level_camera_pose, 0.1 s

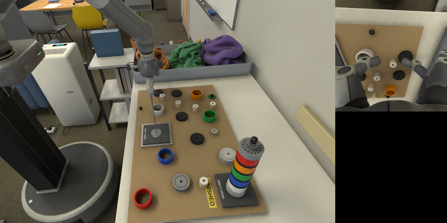R -106 544 776, 0 100 4, -4 -4 100, 53, tips 0 -39 161, 30 123 158, 0 37 164, -30 123 159. Base. Camera 626, -3 67 75, 100 5 0
R473636444500600504496496600053t500500500i500500500m500500500r500500500 B500500500

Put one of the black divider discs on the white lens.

R474637444499600503480497598053i500501499r500502498
